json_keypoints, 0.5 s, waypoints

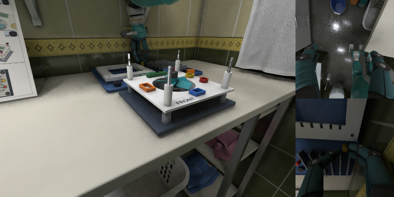R 684 -462 787, 1 -14 -99, 100 -7 2, 20, tips 0 -19 145, 12 18 146, -12 18 147. L 383 269 903, 0 -1 -100, 0 -100 1, 126, tips 0 75 145, 12 -74 147, -12 -74 147. Base. Head -40 26. Camera 160 -58 896, 69 -58 -44, -64 -76 0
{"right": {"points": [683.1, -445.0, 905.5, 664.0, -460.7, 786.4, 703.7, -463.4, 787.0], "thumb": [0.0, -19.0, 145.0], "index": [11.5, 17.8, 146.3], "middle": [-11.5, 18.0, 146.6]}, "left": {"points": [382.7, 270.1, 1023.3, 382.7, 196.4, 903.7, 382.5, 342.5, 902.9], "thumb": [0.0, 75.1, 145.4], "index": [11.5, -74.1, 146.5], "middle": [-11.5, -74.1, 146.5]}, "base": [0.0, 0.0, 0.000], "head": [-0.700, 0.451]}

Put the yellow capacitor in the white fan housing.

{"right": {"points": [674.9, -447.6, 890.0, 661.1, -463.7, 770.2, 700.8, -466.1, 772.6], "index": [11.5, 18.1, 146.4], "middle": [-11.5, 18.2, 146.6]}, "left": {"points": [382.5, 269.1, 1023.5, 382.5, 195.5, 903.9, 382.3, 341.6, 903.2]}, "base": [0.1, 0.0, 0.000]}
